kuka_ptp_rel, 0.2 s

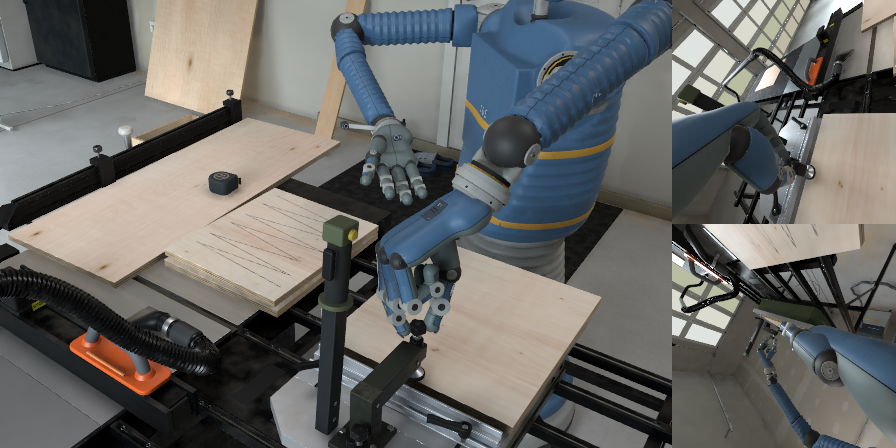R joints 89 17 62 116 103 -41 -19, 476 273 328, 12 64 76, -1 77 -64, 43, tips 93 165 119, 46 224 161, 8 245 162, -30 231 155. L joints 172 51 -28 78 -33 -30 -35, 573 921 273, -1 25 -97, -100 -7 0, 8, tips 28 -51 197, 29 -98 201, 11 -72 101, -18 -69 91. Torso joints 294. Camera 841 1773 962, -14 -85 -50, -99 15 1

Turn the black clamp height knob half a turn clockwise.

R: PTP_REL {A1 -0.13, A2 -0.06, A3 -0.07, A4 -0.11, A5 -0.14, A6 -0.05, A7 0.02}
R: GRIP(43.0)
L: PTP_REL {A1 0.07, A2 0.30, A3 -1.19, A4 -0.77, A5 9.10, A6 -0.63, A7 -14.86}
L: GRIP(0.0)
SET_torso({t1 1.5})
